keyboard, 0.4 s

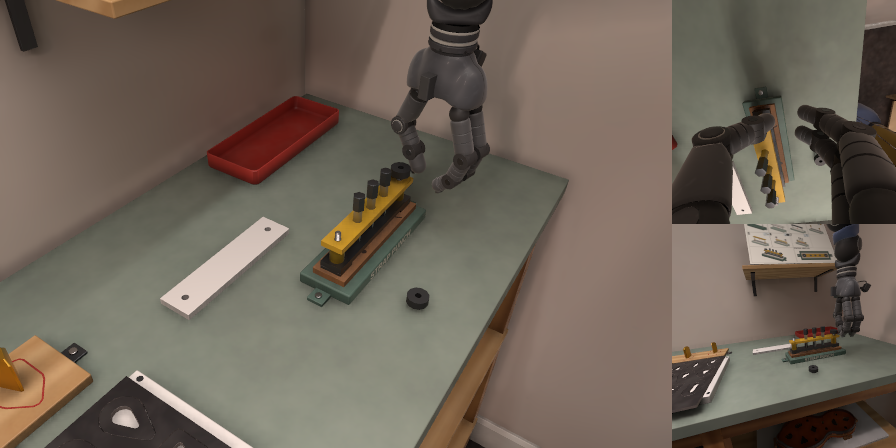R 154 439 686, 0 100 -1, 71 0 -70, 28, tips 0 -23 176, 15 27 178, -15 26 178. Base. Camera 1403, 2 62 78, 100 -4 0

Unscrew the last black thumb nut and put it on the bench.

> a32 w2 z6 thumb 0 -5 1 B 0 0 -0.1
